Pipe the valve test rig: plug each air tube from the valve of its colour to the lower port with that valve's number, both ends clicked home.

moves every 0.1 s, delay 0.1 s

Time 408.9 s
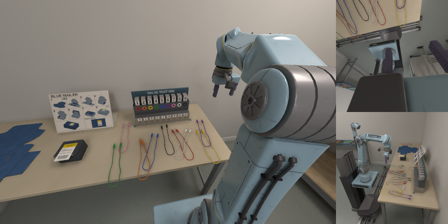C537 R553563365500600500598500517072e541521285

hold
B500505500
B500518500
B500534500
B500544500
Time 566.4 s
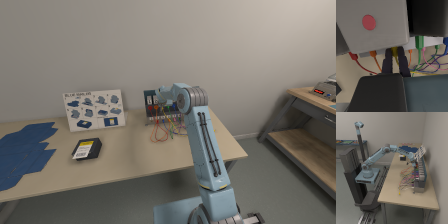C537 R485630436492590543599501517011e521556345

R497500520
R497501518
hold
hold
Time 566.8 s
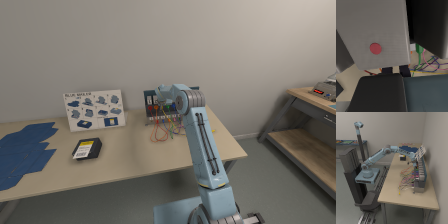C537 R485630438493591540599501516012e520560348

hold
R499500508
R500500500
R501500498
hold
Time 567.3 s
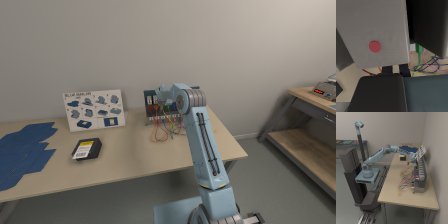C537 R485630437492590542599501517011e521558346

hold
R500500498500500500514
hold
hold
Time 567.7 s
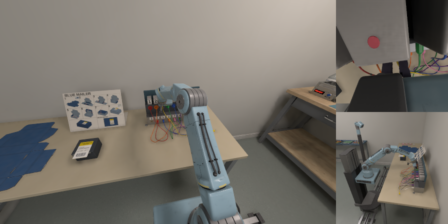C537 R485630437491590544599501517012e521558345

hold
R501498499
R502488494
R507479488500502500500
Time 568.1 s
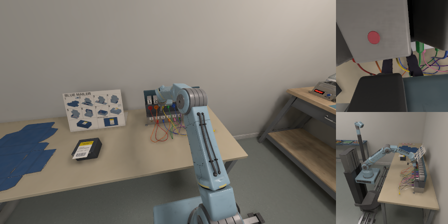C537 R485630436491590544599501517026e521557345

R523483486499509500500e511481485
R539495488498515501500
R550503489497516502500
R552505487498515501500
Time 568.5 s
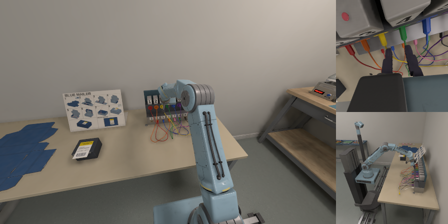C537 R495625431496590543600502505026e525550339

R554507487498515501500
R555508486497517501500
R556508486497517501500
R554508486497517501500
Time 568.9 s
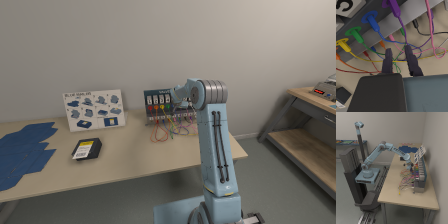C537 R518627426504592540598504481026e532545335

R555507486497517502500
R555508486497517501500
R555508487497517501500
R553507487497517501500
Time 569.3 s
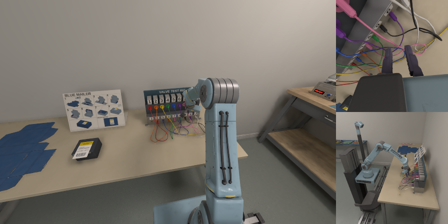C537 R541631419512593534590505457026e539543333

R554507486497517501500
R553508486497517501500
R552513486497518501500
R547519488497518501500e519510508
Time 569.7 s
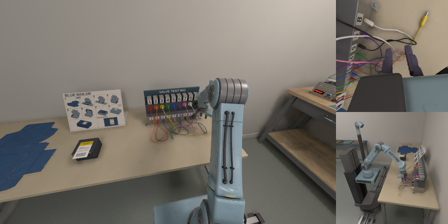C537 R565634413518595526576504435026e546543333

R540530489497518501500e517516514
R533539491497518501500
R522540494497515501500
R515534496498512501500
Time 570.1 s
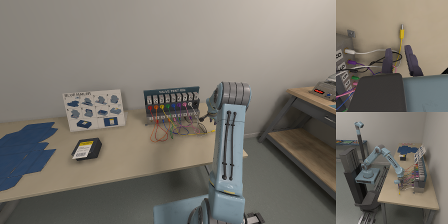C537 R582646409522596516555502417026e553549338

R508519497
R502506499500502500500
hold
hold
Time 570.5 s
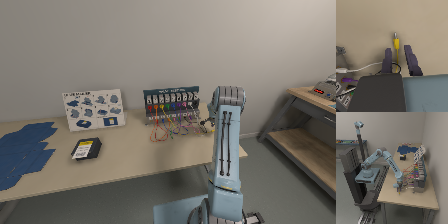C537 R587655408522597512546501411026e554554343

R500513500500503500500
R500524500500506500500
R500526499500505500500
R501517497
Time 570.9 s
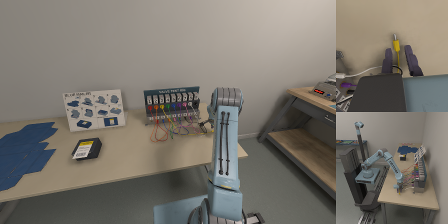C537 R587661408523597511541501409026e554557346

R501509497
hold
hold
hold
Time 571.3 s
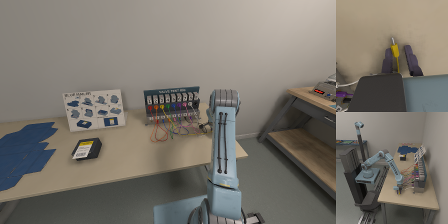C537 R587665407523597511540501408026e554560348

hold
R500501500500500500474
hold
hold
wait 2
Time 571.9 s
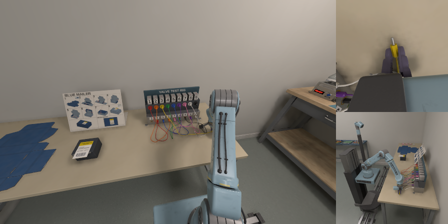C537 R587665407523597511540501408012e554560348

hold
R500493498
R499481494
R495473483500497500500
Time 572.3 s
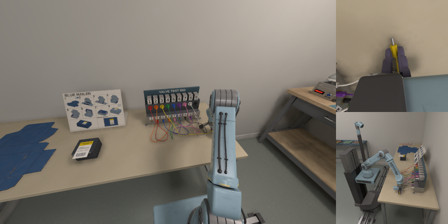C537 R587664406523597511540501408011e554559347

R486474469500492500500
R477479460500489500500
R472483457500487500500
R466486461499486500500
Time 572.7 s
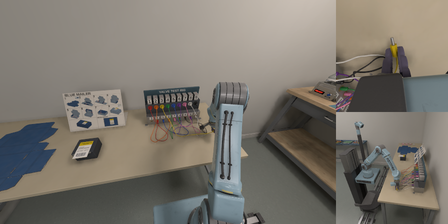C537 R581654395522597514549501413011e551546336

R459488468499487500500
R452490477500487500500
R448492485500487500500
R446494490500488500500
